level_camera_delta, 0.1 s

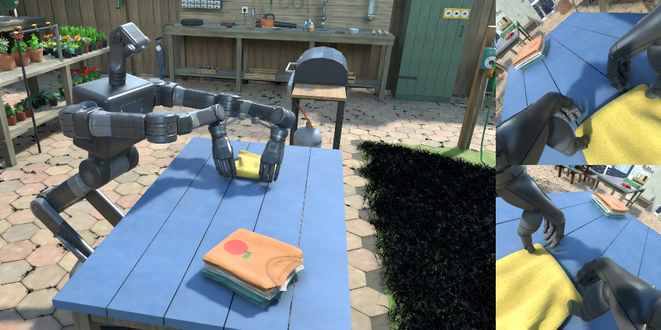R -45 681 1438, 22 96 16, 15 13 -98, 36, tips 15 21 124, 21 72 125, 4 72 125, -12 72 121, -27 75 109. L 83 680 1400, -4 98 18, 33 -16 93, 36, tips 15 -21 124, 21 -72 125, 4 -72 125, -12 -73 122, -28 -75 109. Base. Camera 708, 1 42 91, 100 -2 0

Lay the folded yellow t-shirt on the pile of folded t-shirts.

R501503500500500500499t500500500l500500500 L499503501500500500499t500500500i500500500m500499500r500500500l500500500 B500500500
